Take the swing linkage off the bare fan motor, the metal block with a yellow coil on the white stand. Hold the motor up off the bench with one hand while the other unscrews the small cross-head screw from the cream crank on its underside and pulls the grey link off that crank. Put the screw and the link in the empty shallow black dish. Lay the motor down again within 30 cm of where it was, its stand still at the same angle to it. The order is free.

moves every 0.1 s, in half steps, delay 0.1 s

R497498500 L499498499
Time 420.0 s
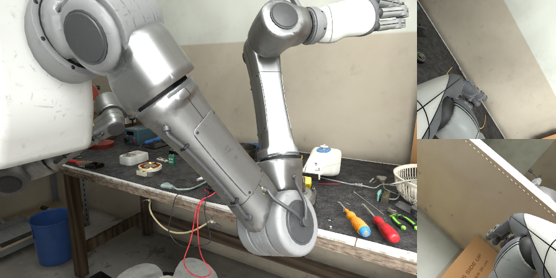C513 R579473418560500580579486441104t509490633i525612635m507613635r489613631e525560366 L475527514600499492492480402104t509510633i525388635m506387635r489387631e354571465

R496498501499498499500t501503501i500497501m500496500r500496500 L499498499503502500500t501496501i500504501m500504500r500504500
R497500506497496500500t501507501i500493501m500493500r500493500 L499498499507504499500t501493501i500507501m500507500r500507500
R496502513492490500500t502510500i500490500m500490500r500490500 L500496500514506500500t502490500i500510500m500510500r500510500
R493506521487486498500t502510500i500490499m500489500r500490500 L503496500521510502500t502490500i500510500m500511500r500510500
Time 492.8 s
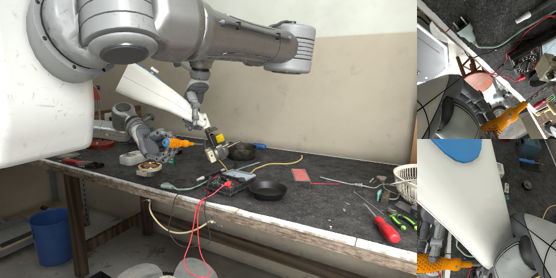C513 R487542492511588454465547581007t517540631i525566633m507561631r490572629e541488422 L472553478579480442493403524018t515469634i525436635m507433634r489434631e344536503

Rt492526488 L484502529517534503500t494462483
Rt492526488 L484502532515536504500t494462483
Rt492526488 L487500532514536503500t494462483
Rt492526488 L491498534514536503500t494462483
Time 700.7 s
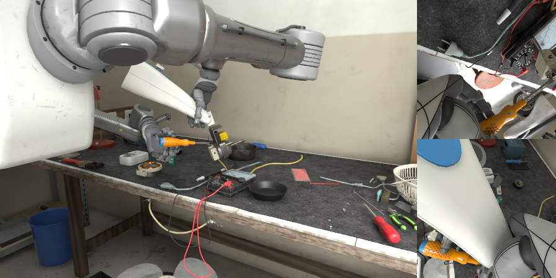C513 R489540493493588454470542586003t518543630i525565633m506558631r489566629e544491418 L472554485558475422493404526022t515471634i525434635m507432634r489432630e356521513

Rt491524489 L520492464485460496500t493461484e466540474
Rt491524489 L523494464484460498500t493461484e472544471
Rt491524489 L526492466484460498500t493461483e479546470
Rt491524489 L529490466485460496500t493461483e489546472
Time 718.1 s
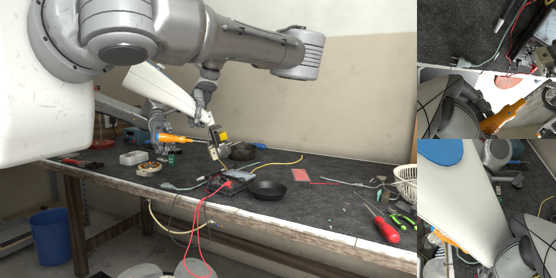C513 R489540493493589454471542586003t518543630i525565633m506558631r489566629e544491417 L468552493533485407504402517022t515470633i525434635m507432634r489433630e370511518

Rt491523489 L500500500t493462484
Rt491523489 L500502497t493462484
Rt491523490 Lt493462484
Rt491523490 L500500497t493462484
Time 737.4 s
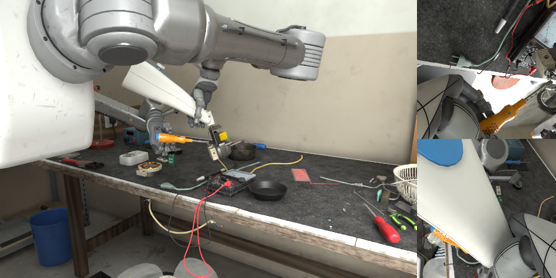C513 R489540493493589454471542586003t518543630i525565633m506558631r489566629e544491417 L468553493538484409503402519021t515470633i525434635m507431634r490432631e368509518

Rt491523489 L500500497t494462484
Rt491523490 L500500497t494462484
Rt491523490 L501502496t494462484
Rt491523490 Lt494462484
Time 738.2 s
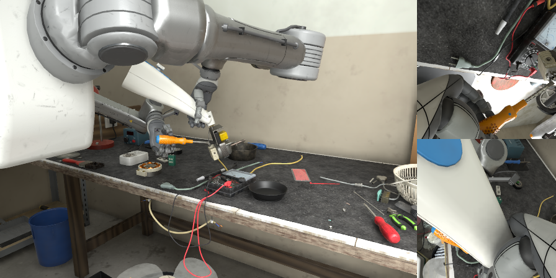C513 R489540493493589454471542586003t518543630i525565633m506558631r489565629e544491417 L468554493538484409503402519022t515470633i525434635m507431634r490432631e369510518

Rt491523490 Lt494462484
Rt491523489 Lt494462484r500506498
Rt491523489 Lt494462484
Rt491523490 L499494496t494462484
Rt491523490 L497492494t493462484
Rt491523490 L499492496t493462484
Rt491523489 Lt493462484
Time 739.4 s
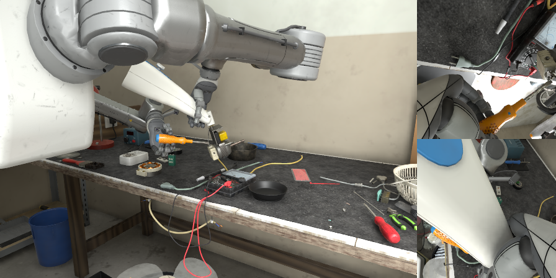C513 R489540493493589454471542586003t518543630i525565633m506558631r489566629e544491417 L468553493538484409503402519021t515470633i524434635m507431634r489432630e368510518

Rt491523489 Lt493462484
Rt491523490 L500500497t493462484
Rt491523490 L500500497t493462484
Rt491523490 Lt493462484
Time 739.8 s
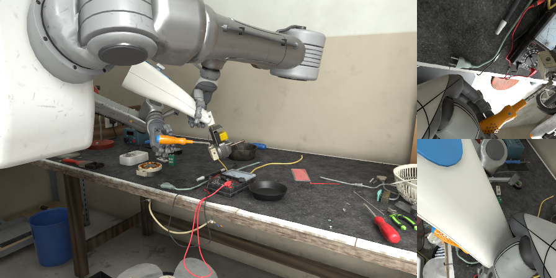C513 R489540493493589454471542586003t518543630i525565633m506558631r489565629e544491417 L468554493538484409503402519022t515470633i524434635m507431634r489432630e369510518

Rt491523489 Lt493462484
Rt491523489 Lt493462484
Rt491523490 Lt493462484
Rt491523490 L500498494500498503500t493462484
Rt491523490 L502498487496490501500t493462484
Rt491523489 L503500477494480500500t493462483
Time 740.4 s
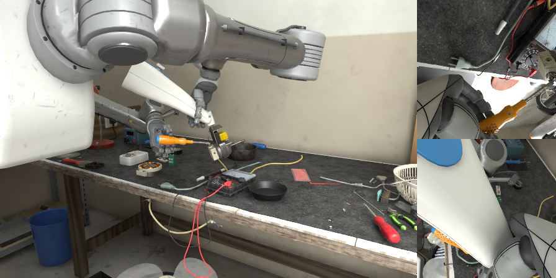C513 R489540493493589454471542586003t518543630i525565633m506558631r489565629e544491417 L468554493538484409502402519022t515470633i524434635m507431634r489432630e368510518

Rt491523489 L505500468490472498500t493462483
Rt491523490 L506498463489468497500t493462483
Rt491523490 L509498461487466498500t493462483e454526487
Rt491523489 L512496461487464498500t493462483e458526485
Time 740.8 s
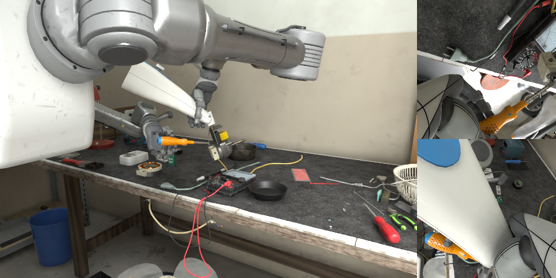C513 R489540493493589454471542586003t518543630i525565633m506558631r489565629e544491417 L470554488553478418497403524021t515471633i524434635m507432634r489432630e360514516

Rt491524489 L515496461484464498500t493462483e459532481
Rt491524489 L517494463484464498500t493462483
Rt491523489 L520494464486462497500t493461483
Rt491523489 L522492465486462497500t493461483
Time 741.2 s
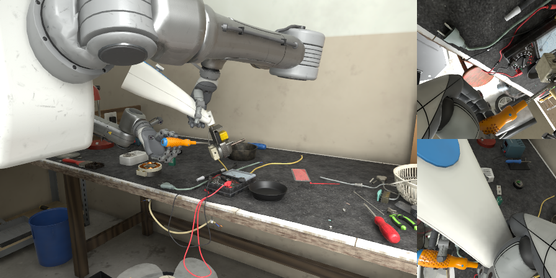C513 R489540493493588454470543585003t518543630i525565633m506558631r489566629e544491418 L474553481571470437489406531021t515471633i524434635m507432634r489433630e350520513

Rt491523489 L523492466486464497500t493461483
Rt491523489 L526490469486464497500t493461483
Rt491523490 L527490471484462498500t493461483
Rt491523490 L529490472484462498500t493461483
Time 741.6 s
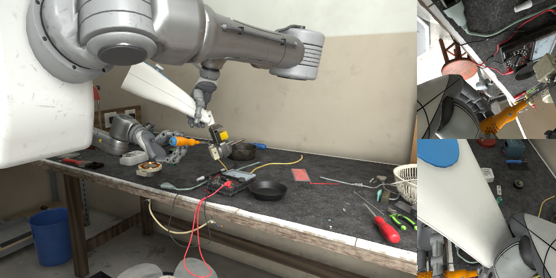C513 R489540493493588454470542585003t518543630i525565633m506558631r489566629e544491418 L479552477583465457479409535021t515471633i524434635m507432634r489433630e346529507

Rt491523489 L530490474486464497500t493461483
Rt491524489 L531488478486464497500t493461483
Rt491524489 L534488481486462497500t493461483
Rt491523489 L536488482486462497500t493461483
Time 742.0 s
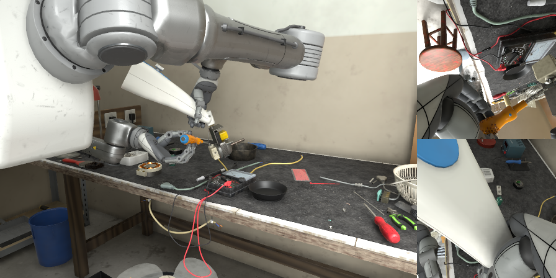C513 R489540493493588454470542586003t518543630i525565633m506559631r489566629e544491418 L485550473590460483468412536021t515471633i524434635m507432634r489433630e347538502

Rt491523489 L536486485486464497500t493461483
Rt491523489 L536486488486464497500t493461483e546562453
Rt491523490 L535486491486462497500t493461483e552566444
Rt491523490 L535486493487462496500t493461483e559562443
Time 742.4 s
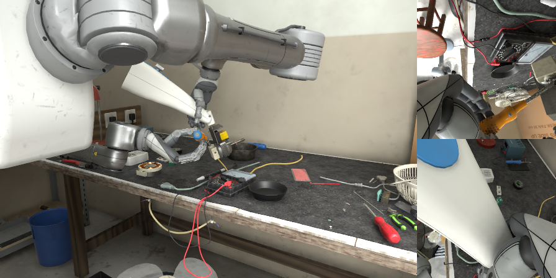C513 R489540493493589454470542586003t518543630i525565633m506559631r489566629e544491418 L493547471590458514456417534021t515471633i524434635m507432634r489433630e356549495

Rt491523490 L535484496486462494500t493461483e566554444
Rt491523489 L535484499485462496500t493461483e570550440
Rt491523489 L535484502486464497500t493461483
Rt491523489 L531486503489466497500t493461483
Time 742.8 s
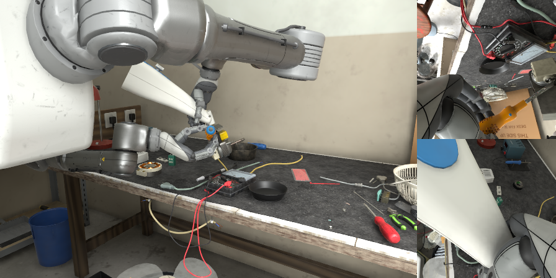C513 R489540493493589454470542586003t518543630i525565633m506559631r489566629e544491418 L500545472581458541445421528021t515471633i524434635m507432634r489433630e368560484

Rt491523490 L525488503489472497500t493461483
Rt491523490 L518490504492478497500t493461483
Rt491523490 L510494502494488497500t493461483
Rt491523489 Lt493461483
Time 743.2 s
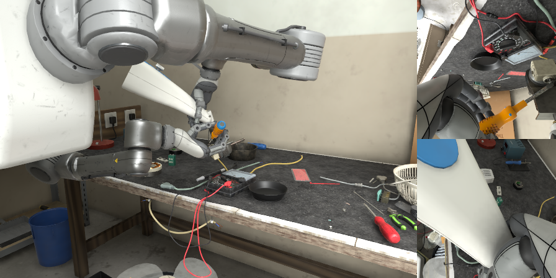C513 R489540493493589454470542586003t518543630i525565633m506559631r489566629e544491418 L506543474571461559440423522021t515471633i524434635m507432634r489433630e380566474

Rt491523489 Lt493461483
Rt491523490 L497496500t493461483
Rt491523490 L496496499500502500500t493461483
Rt491523490 L489498497503508500500t493461483
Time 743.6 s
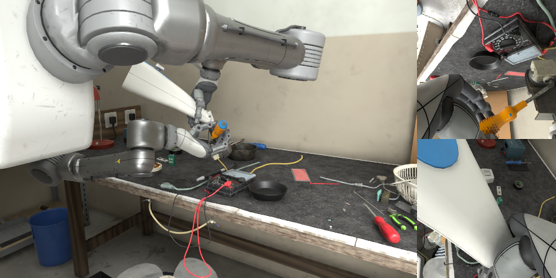C513 R489540493493589454470542586003t518543630i526565633m506559631r489566629e544491418 L506542474570461561439424521021t515471633i524434635m507432634r489433630e381566472

Rt491523489 L482500496506514500500t493461483
Rt491523489 L479498495506516500500t493461483
Rt491523489 L482494496503514500500t493461483
Rt491523490 L485490496503510500500t493462484
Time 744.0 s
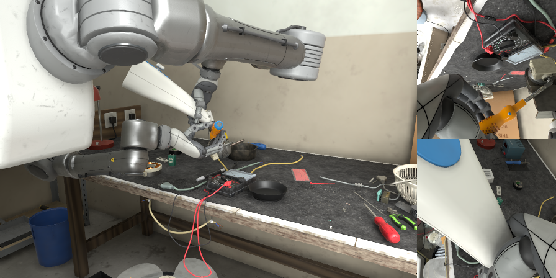C513 R489540493493589454470542586003t518543630i525565633m506559631r489566629e544491418 L503543473575460553442422524021t515470633i524434635m507432634r489433630e376564477

Rt491523490 L486490494503510500500t493462483
Rt491523490 L477492494506518500500t493462483
Rt491523489 L468498492510528502500t493462483
Rt491523489 L460504497513534502500t493462484
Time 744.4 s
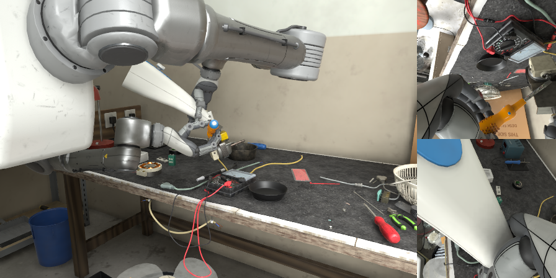C513 R489540493493589454470542586003t518543630i525565633m506559631r489566629e544491417 L500541472580459543445422528021t515470633i524434635m507431634r489433630e371561482

Rt491523490 L459510498514538503500t493462484
Rt491523490 L460510502514538503500t493462483
Rt491523490 L460510505514538503500t493462483
Rt491523489 L462510507514540503500t493462483
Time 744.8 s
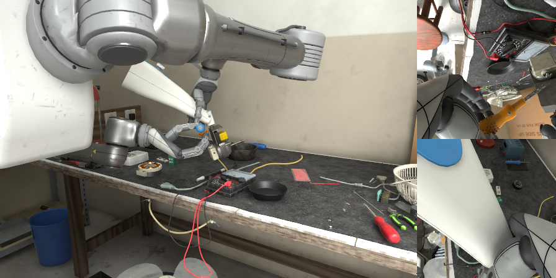C513 R489540493493589454471542586003t518543630i525565633m506559631r489566629e544491417 L493543471589458518454418534021t515470633i524434635m507431634r489433630e358551494

Rt491523489 L462510509514540503500t493462483
Rt491523490 L463510514514540503500t493462483
Rt491523490 L464508515514538503500t493462483
Rt491523490 L466508519516538502500t493462483
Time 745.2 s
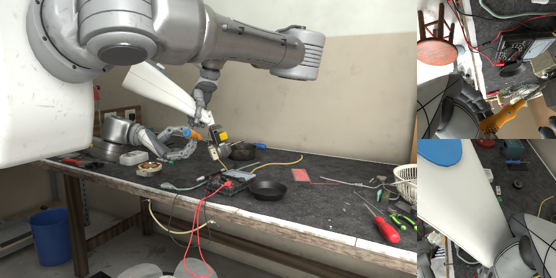C513 R489540493493589454471542586003t518543630i525565633m506559631r489566629e544491417 L485546472591460489466414537021t515470633i524434635m507431634r489433630e348538502

Rt491523489 L467508521516540502500t493462483
Rt491523489 L469506522514540503500t493462483
Rt491523490 L471504525514540503500t493462483
Rt491523490 L474504528514538503500t493462483r501505498
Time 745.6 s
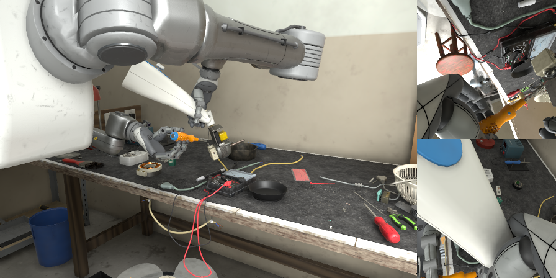C513 R489540493493589454471542586003t518543630i525565633m506559631r489566629e544491417 L478548476585463462477410536021t515470633i524434635m507431634r489433630e344527508

Rt491523490 L474504531514538503500t493462483
Rt491523489 L477504531514538503500t493462483e535454527
Rt491523489 L480504531514540503500t493462483
Rt491523490 L484502532514540503500t493462483
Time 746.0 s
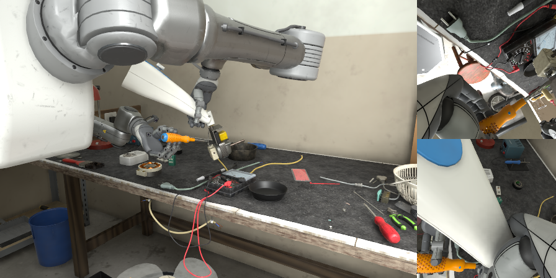C513 R489540493493589454471542586003t518543630i525565633m506559631r489566629e544491417 L473550481572470438488406532021t515470633i524434635m507431634r489432630e348518513

Rt491523490 L487502532514538503500t493462483
Rt491523490 L490500532514538503500t493462483
Rt491523489 L491500534514538503500t493462483
Rt491523489 L495498532514538503500t493462483
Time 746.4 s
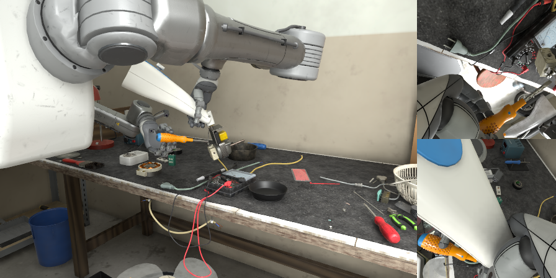C513 R489540493493589454471542586003t518543630i525565633m506559631r489566629e544491417 L469551488553478418498403525021t515470633i524434635m507431634r489432630e357511517

Rt491523490 L497498528513532502500t493462483
Rt491523490 L498498513507518502500t493462483m500510496
Rt491523490 L499498501t493462483
Rt491523490 Lt493462483
